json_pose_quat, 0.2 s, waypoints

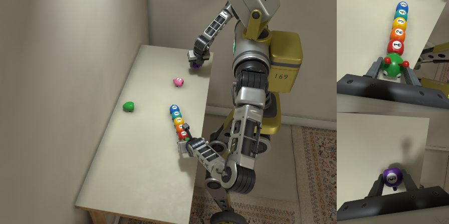R 276 -393 785, 13 -36 -93, -94 -34 0, 47. L 252 155 764, 27 -61 -74, -92 -40 0, 55. Base. Camera 180 1029 1898, 12 -68 -73, -98 -18 0
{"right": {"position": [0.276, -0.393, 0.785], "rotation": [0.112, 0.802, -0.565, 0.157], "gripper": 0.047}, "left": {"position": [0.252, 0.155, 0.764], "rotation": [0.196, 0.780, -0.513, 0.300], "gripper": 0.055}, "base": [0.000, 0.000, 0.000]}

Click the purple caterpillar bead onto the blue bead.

{"right": {"position": [0.290, -0.364, 0.795], "rotation": [0.082, 0.890, -0.414, 0.174], "gripper": 0.034}, "left": {"rotation": [0.195, 0.780, -0.512, 0.300], "gripper": 0.042}}
